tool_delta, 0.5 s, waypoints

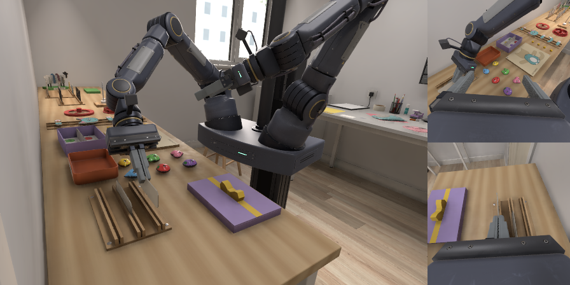R -136 256 496, 41 67 -62, -83 0 -55, 1. L -12 93 675, -83 53 18, 25 6 97, 110. Base. Camera 1115, 2 32 95, 100 -7 0

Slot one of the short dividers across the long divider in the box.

R492508402480500518499 L500500500500500500500
